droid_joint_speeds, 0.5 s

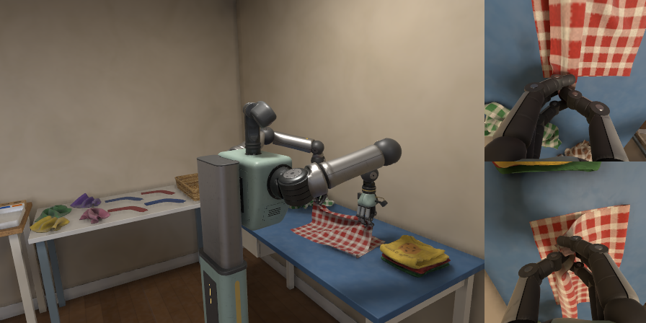R joints 110 25 -117 91 -72 17 -26, 573 -158 951, 0 -1 -100, -100 0 0, 0, tips 0 -2 141, 23 -3 141, 0 15 148, -23 2 144. L joints 110 27 -115 90 -74 17 149, 577 166 962, 0 0 -100, -100 4 0, 0, tips 0 0 141, 23 6 142, 0 -13 148, -23 3 142. Torso joints 723. Base. Camera -630 -1044 1559, 51 84 -21, 85 -53 -5

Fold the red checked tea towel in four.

[0.14, 0.05, -0.04, 0.19, 0.00, 0.09, 0.11, 1.00, 0.000, 0.000, 0.000, 0.000, 0.000, 0.000, 0.000, 0.000, 0.000, 0.000, 0.000, 0.000, 0.20, 0.04, -0.10, 0.21, 0.06, 0.14, 0.08, 1.00, 0.000, 0.000, 0.000, 0.000, 0.000, 0.000, 0.000, 0.000, 0.000, 0.000, 0.000, 0.000, 0.001, 0.000, 0.000, 0.000]
